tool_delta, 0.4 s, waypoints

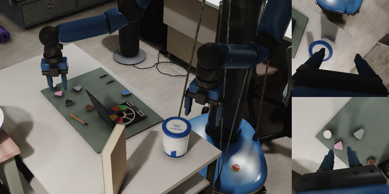R -337 944 1290, 1 100 0, 99 -1 11, 42. L 186 837 991, 0 100 0, 87 0 -50, 94. Base. Camera 1004, 0 61 79, 100 -1 0

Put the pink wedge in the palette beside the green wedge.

R501496513501500501500 L500500501 B500500500
